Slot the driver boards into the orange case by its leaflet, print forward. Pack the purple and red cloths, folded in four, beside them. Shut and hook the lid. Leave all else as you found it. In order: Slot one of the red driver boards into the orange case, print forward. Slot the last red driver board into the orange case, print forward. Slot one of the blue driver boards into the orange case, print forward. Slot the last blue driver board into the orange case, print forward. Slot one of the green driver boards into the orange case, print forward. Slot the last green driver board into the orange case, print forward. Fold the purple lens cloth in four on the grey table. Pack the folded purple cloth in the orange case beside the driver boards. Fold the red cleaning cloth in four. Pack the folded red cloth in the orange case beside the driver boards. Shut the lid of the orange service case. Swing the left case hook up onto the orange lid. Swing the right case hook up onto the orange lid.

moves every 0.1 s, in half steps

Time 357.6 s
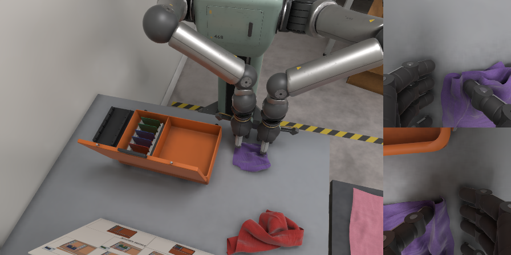C556 R527720380500600500528500596032t500474645i523523647m500524646r477524647e469610409 L550721371500600500471499404036t500530645i523476647m500476646r477476647e614614378

R499500506m500502500r500502500 L501500506i500498500m500498500r500498500
R501498506 L501500506t500504501
R501496506i500501500 L499496504
R499490504i500501500 L499490504t500501501e495490503
R500480502 L500482502t500499501
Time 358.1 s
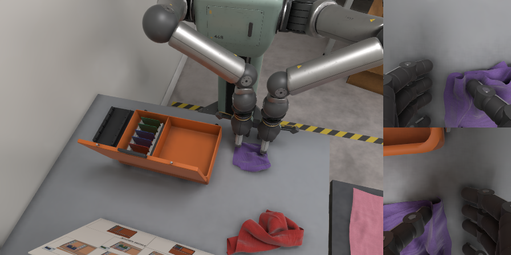C556 R527720380500600500528500596036t500472645i523525646m500526646r477526647e469609409 L550720372499600500471499404042t500534646i523474647m500474646r477474647e614613378

R500468502 L500468502t500495500
R498462501 L498460501t500495499
R497460497 L497460497t500495499
R494462490e501476513 L496462489
R491462484 L496462483
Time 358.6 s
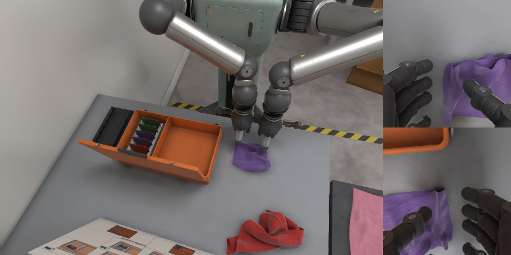C556 R527710379500600500528500596036t500472645i523526647m500526646r477526647e468603412 L550711371499600500471500404037t500529645i523474647m500474646r477474647e616608381

R488464479 L495464476t500499500
R484466474 L493466470
R481468467 L492468465
R480470462 L491468461
R481476467 L492474463
